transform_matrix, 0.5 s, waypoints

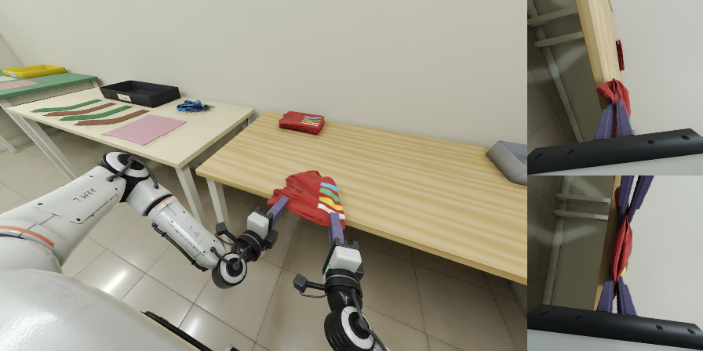R 517 -22 19, 98 19 -11, 11 2 99, 8. L 518 130 19, 98 -14 -12, 12 -1 99, 7. Base. Head 24 40. Camera 148 35 449, 70 31 -64, 41 -91 0
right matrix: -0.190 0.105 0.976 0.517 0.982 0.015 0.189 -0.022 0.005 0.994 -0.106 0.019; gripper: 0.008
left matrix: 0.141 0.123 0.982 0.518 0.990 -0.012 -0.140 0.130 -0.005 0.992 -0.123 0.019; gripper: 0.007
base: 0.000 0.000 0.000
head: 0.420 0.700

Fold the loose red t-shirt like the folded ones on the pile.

right matrix: -0.189 0.173 0.967 0.523 0.982 0.019 0.189 -0.025 0.014 0.985 -0.174 0.041; gripper: 0.006
left matrix: 0.141 0.192 0.971 0.524 0.990 -0.015 -0.141 0.129 -0.013 0.981 -0.192 0.040; gripper: 0.000
